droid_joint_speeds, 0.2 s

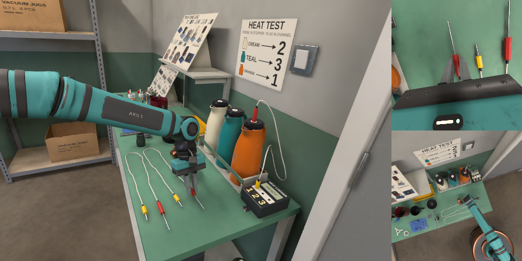R joints 15 16 99 -20 67 -75, 744 -248 36, -9 -30 -95, -93 37 -3, 14. Camera 284 -610 552, 71 56 -43, 64 -77 5

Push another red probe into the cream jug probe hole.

[0.03, -0.11, -0.19, 0.38, -0.03, 0.22, 1.00]
